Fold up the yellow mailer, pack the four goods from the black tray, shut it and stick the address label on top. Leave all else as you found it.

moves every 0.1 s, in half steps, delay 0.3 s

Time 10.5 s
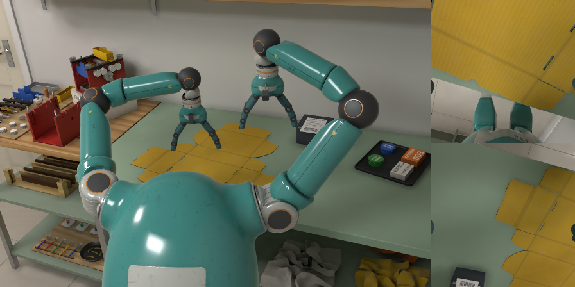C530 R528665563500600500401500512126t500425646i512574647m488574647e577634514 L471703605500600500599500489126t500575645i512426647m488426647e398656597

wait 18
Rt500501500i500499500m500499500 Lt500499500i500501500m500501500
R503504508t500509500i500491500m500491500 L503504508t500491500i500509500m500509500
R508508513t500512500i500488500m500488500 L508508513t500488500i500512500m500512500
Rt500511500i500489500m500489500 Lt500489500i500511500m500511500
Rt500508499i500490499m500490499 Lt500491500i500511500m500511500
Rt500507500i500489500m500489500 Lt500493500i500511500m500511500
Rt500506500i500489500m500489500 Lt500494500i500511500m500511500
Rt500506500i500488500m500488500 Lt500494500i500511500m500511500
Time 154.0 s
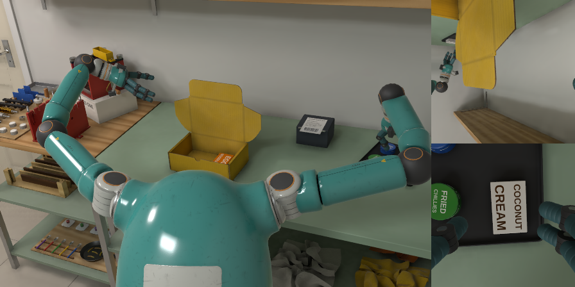C530 R640714593528593522576492436066t500458646i512541646m488540647e612672508 L431670656588546513490491599126t500575645i512426646m488427646e364674583

hold
R500500500
hold
R500512502
R503534504500496498500
R505554503500494498500
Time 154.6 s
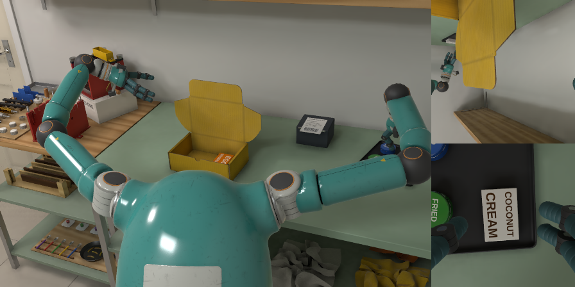C530 R641714593529593522576492435066t500458646i512541646m488540647e612672508 L431670656588546513490491599126t500575645i512426646m488427646e364674583

R505568503500494500500
R502566502500496500500
R502556502
R500536500500498500500
hold
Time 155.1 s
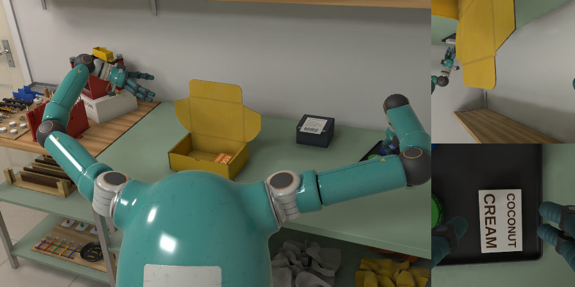C530 R641726594528593522578491439066t500458646i512541646m488540647e612673508 L431670656588546513490491599126t500575645i512426646m488427646e364674583

hold
R500502500
hold
Rt500505500i500495500m500495500
hold
Rt500505500i500495500m500495500
Rt500505500i500495500m500495500
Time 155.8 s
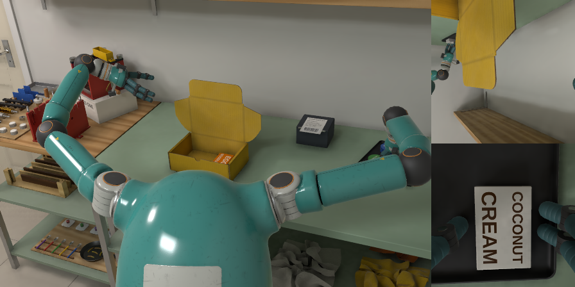C530 R641732594528593523579491439065t500458645i512541646m488540647e613673507 L431670656588546513490491599126t500575645i512426646m488427646e364674583

Rt500505500i500495500m500495500
Rt500505500i500495500m500495500
Rt500505500i500495500m500495500
Rt500505500i500495500m500495500
Rt500501500i500499500m500495500
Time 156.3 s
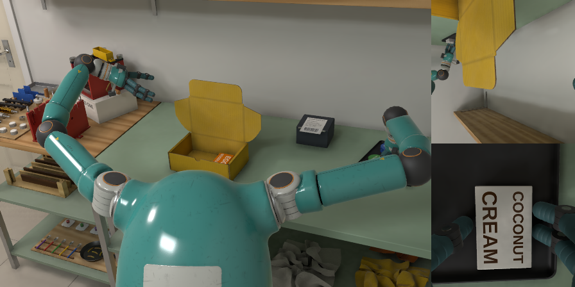C530 R641732594528593523579491439052t500464645i512533647m488533647e613673507 L431670656588546513490491599126t500575645i512426646m488427646e364674583

Rt500502500i500499500m500499500
Rt500506499i500496499m500497499
Rt500511498i500493499m500494499
Ri500492498m500493498
Rt500511497i500491498m500492498
R502490500t500511498
R500470500
R490450502
R472442500
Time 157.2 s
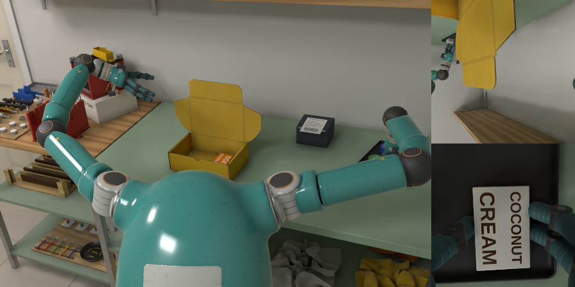C530 R641732594528593523579491439045t500468645i512530646m488529646e613673507 L431670656588546513490491599126t500575645i512426646m488427646e364674583

R447450500500498500500
R419468502500496500500e500502500
R403482503500494500500e501504504
R397486504500494500500e502504510
R399486504500494500500e500498516
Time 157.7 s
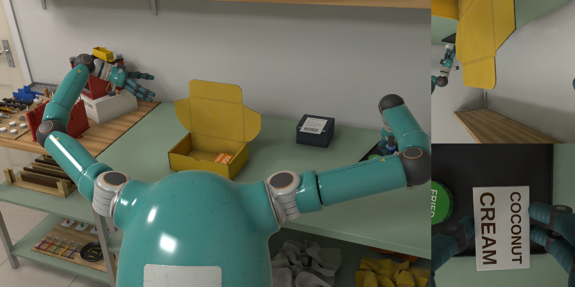C530 R633720594528593523580491440045t500468645i512530646m488529646e612672507 L431670656588546513490491599126t500575645i512426646m488427646e364674583

R399486504
R399488502498496500500
R397488502498494500500
R397486502500494502500
R399486504500494502500
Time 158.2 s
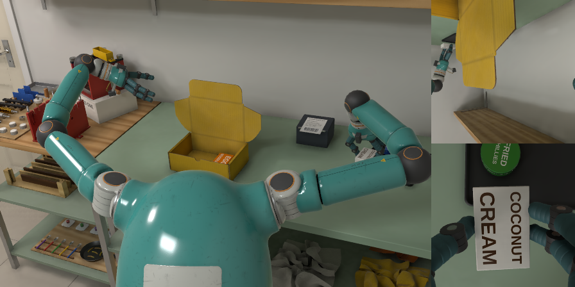C530 R606716596528593525582491444045t500468645i512530646m488529646e612671512 L431670656588546513490491599126t500575645i512426646m488427646e364674583

R399486504500494502500
R399486504498494500500
R399486502498494500500
R397486502500494502500e473474571
R397486504500496502500e465472576
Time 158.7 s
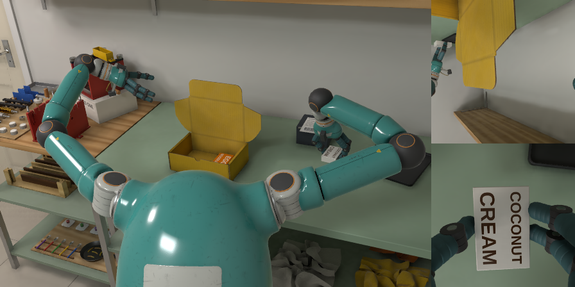C530 R578712596526593526585491448045t500468645i512530646m488529646e610668526 L431670656588546513490491599126t500575645i512426646m488427646e364674583

R399486504500496500500e457468577
R400488506500494500500
R398490510
R400492518498496502500
R401494528
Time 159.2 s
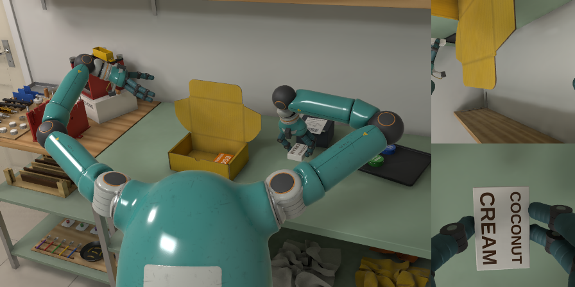C530 R550709597524593527588491452045t500468645i512530646m488529646e599660547 L431671656588546513490491599126t500575645i512426646m488427646e364674583

R404498535e420478571
R407502541
R408502545
R408504545
R408504547
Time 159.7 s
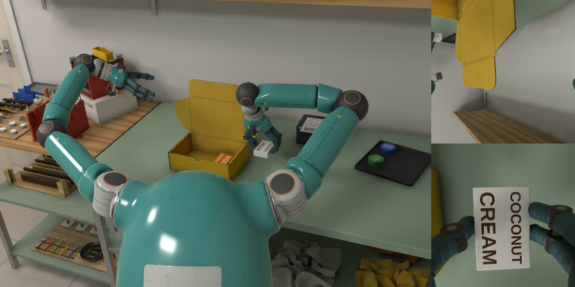C530 R524707604523593527589491454045t500468645i512530646m488529646e579654568 L431670656588546513490491599126t500575645i512426646m488427646e364674583

R411504550
R413504552e410500534
R413504552
R413504554
R415506554
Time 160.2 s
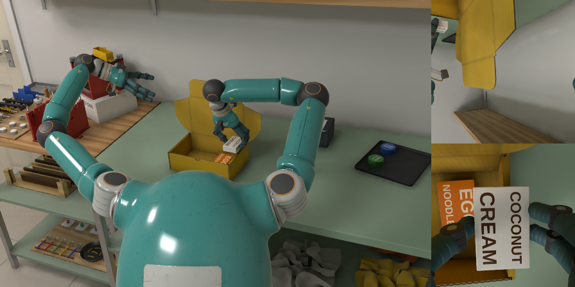C530 R499709617523593527589491454045t500468645i512530646m488529646e554655581 L431670656588546513490491599126t500575645i512426646m488427646e364674583

R423514550
R436532542
R459552533
R483566519
R500570510
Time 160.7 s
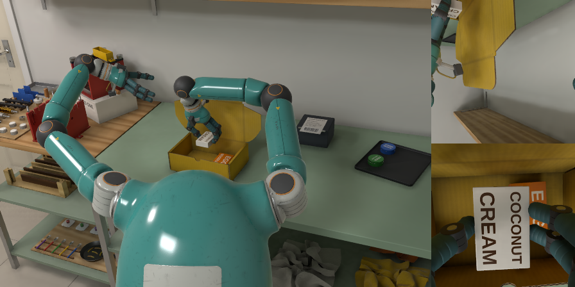C530 R477711631523593527589491454045t500468645i512530646m488529646e530660586 L431670656588546513490491599126t500575645i512426646m488427646e364674583

R505568505
R503556504
R500542502
R500524500
R502510500
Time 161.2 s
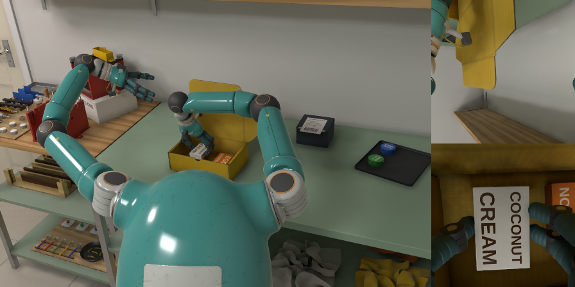C530 R474729635523593528589491455045t500468645i512530646m488529646e528669589 L431670656588546513490491599126t500575645i512426646m488427646e364674583

hold
hold
Rt500505499i500496499m500496499
Rt500499500i500499500m500499500
Rt500498500i500501500m500501500
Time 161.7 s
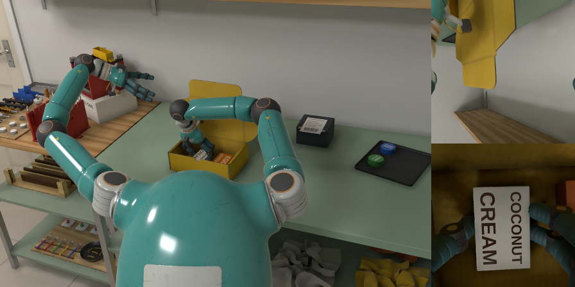C530 R473733636522593528589492455046t500467645i512531646m488530646e528670590 L431670656588546513490491599126t500575645i512426646m488427646e364674583

Rt500497500i500503500m500503500
Rt500496500i500504500m500504500
Rt500491500i500508500m500509500
R500506500t500488501i500508500m500509500
Rt500486501
Rt500487501i500503500
Rt500488500
Rt500490500
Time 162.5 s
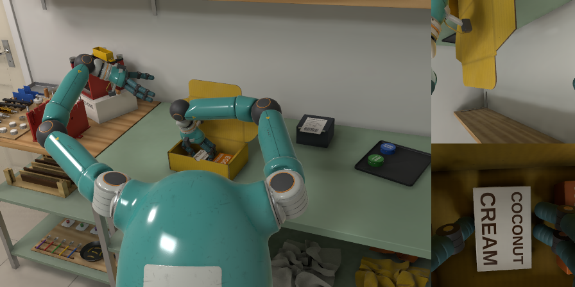C530 R474733636523593528589492455058t500463645i512539646m488539647e529670590 L431670656588546513490491599126t500575645i512426646m488427646e364674583

hold
R500494500
R500472498t500497501
R498446498t500503501
R499430496t500506500
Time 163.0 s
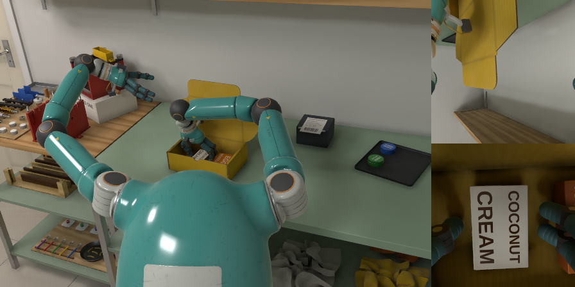C530 R473733635522593528589493455071t500452645i512541646m488541646e529670590 L431670656588546513490491599126t500575645i512426646m488427646e364674583

R508426489500498500500t500507500
R527430480
R550446468500498500500e556456483
R572468456500496500500e582466483
R587486450500496498500
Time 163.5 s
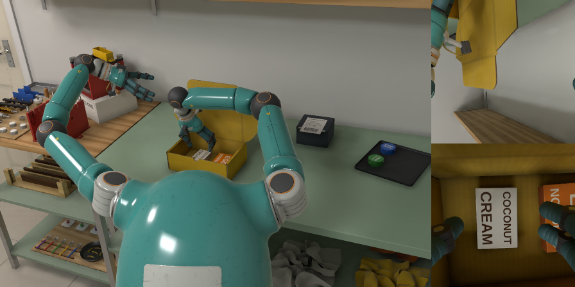C530 R474717634522593528589492455068t500456646i512541646m488541646e531661587 L430670656588546513490491599126t500575645i512426646m488427646e364674583

R591492449500496498500
R589494448498496500500
R589492448498496500500
R589492448498496498500
R589492448498494498500e591494449
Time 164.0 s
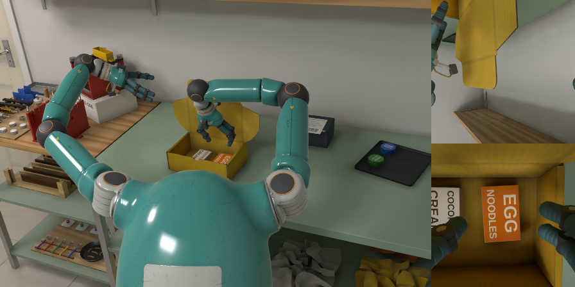C530 R495710621522593530591492459067t500457646i512541646m488541646e556656581 L431670656588546513490491599126t500575645i512426646m488427646e364674583

R589494450500494500500e590498441
R592494455500496500500e589504436
R595496463498496500500e584512430
R599496470498496498500e581516425
R600498482498496498500e575520422
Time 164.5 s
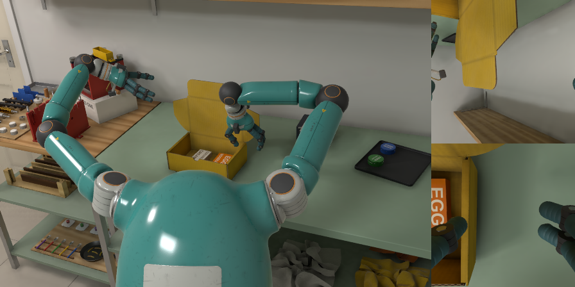C530 R519708607520593531593492463067t500457646i512541646m488541646e582655566 L431670656588546513490491599126t500575645i512426646m488427646e364674583

R602500494
R604504506500498500500
R602504517500496500500
R599504525500496498500
R598506529500496498500
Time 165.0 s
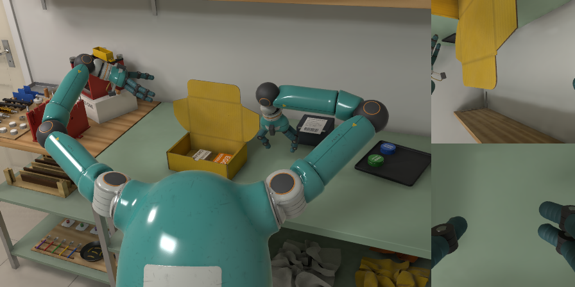C530 R546708602519593530594492467067t500457646i512541646m488541646e601662545 L431670656588546513490491599126t500575645i512426646m488427646e364674583

R598506531
R600506531502498500500
R598506531502496500500
R598508531
R598508531500498498500
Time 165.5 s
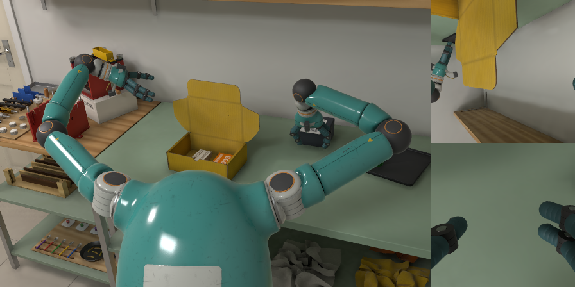C530 R574709609518593531595491470067t500457646i512541646m488541646e609667532 L431670656588546513490491599126t500575645i512426646m488427646e364674583

R598506531500496498500
R598506531500496500500
R598506531e499498504
R596506532502496500500
R596506534
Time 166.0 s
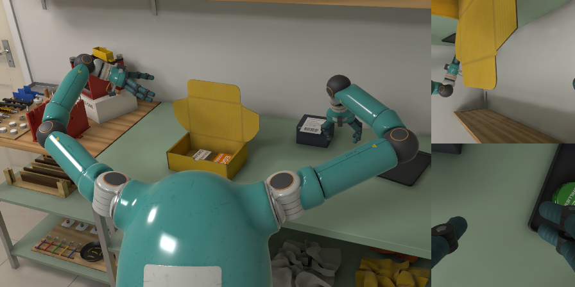C530 R601711617518593531596491473067t500457646i512541646m488541646e610670529 L431670656588546513490491599126t500575645i512426646m488427646e364674583

R598510531500496498500
R598508531
R587506529
R570504523502498500500
R545502515
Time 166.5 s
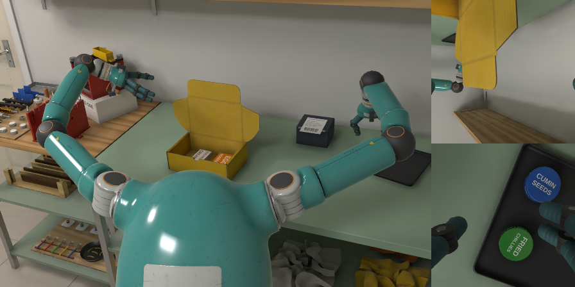C530 R628713626516594531597491476067t500457646i512541646m488541646e608671536 L431670656588546513490491599126t500575645i512426646m488427646e364674583

R519500505
R504500501500500498500
R500500500
hold
hold
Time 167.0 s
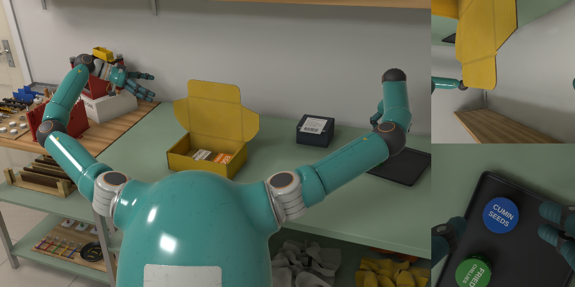C530 R641714630516593532597491477067t500457646i512541646m488541646e607672542 L431670656588546513490491599126t500575645i512426646m488427646e364674583

R500520502t500499500i500501500m500501500
R501544504
R503562506
R503568506i500501500
R501560504
